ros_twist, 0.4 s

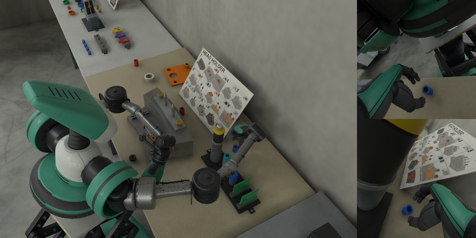R 677 -316 66, -1 0 -100, 58 82 0, 42, tips 15 18 125, 24 75 125, 7 75 125, -10 40 66, -21 39 59. L 237 -187 80, 0 0 -100, 98 18 0, 42, tips 15 -18 124, 24 -75 126, 6 -75 125, -10 -41 66, -22 -39 59. Base. Camera -130 -701 1168, 49 46 -74, 68 -73 -1

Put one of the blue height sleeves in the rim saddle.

right_twist: {linear: {x: 0.000, y: 0.000, z: 0.000}, angular: {x: 0.00, y: 0.00, z: 0.00}}
right_gripper: {position: 0.042}
right_thumb: {thumb_x: 0.000, thumb_y: 0.000, thumb_z: 0.000}
right_index: {index_x: 0.000, index_y: 0.000, index_z: 0.000}
right_middle: {middle_x: 0.000, middle_y: 0.000, middle_z: 0.000}
right_ring: {ring_x: 0.000, ring_y: 0.000, ring_z: 0.000}
right_little: {little_x: 0.000, little_y: 0.000, little_z: 0.000}
left_twist: {linear: {x: -0.003, y: -0.002, z: -0.021}, angular: {x: 0.01, y: 0.00, z: -0.02}}
left_gripper: {position: 0.042}
left_thumb: {thumb_x: 0.000, thumb_y: 0.000, thumb_z: 0.000}
left_index: {index_x: 0.000, index_y: 0.000, index_z: 0.000}
left_middle: {middle_x: 0.000, middle_y: 0.000, middle_z: 0.000}
left_ring: {ring_x: 0.000, ring_y: 0.000, ring_z: 0.000}
left_little: {little_x: 0.000, little_y: 0.000, little_z: 0.000}
cmd_vel: {linear: {x: 0.000, y: 0.000}, angular: {z: 0.000}}
